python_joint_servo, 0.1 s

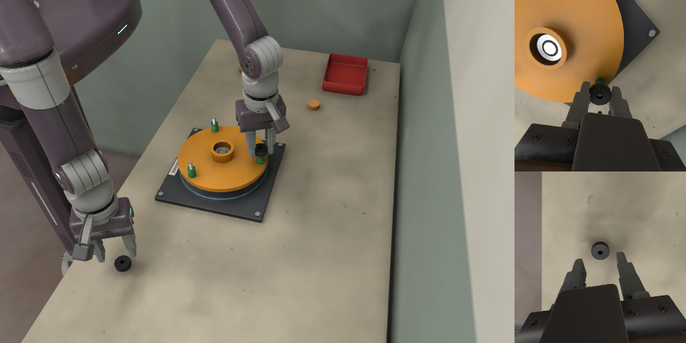R joints 27 34 42 95 -1 9 -148, 353 -339 60, 0 0 -100, 85 53 0, 47. L joints -24 56 21 60 0 43 149, 523 -21 103, 0 0 -100, 82 58 0, 31. Torso joints 839. Base. Camera 757 -650 737, -25 64 -73, 93 36 0
right.servo_j([0.471, 0.599, 0.735, 1.657, -0.022, 0.153, -2.578])
right.gripper.move(0.047)
left.servo_j([-0.425, 0.984, 0.365, 1.042, 0.000, 0.746, 2.608])
left.gripper.move(0.031)
torso.move(0.839)
base.move(0.000, 0.000, 0.000)

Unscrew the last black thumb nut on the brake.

left.servo_j([-0.426, 0.984, 0.367, 1.043, -0.001, 0.745, 2.916])
left.gripper.move(0.001)
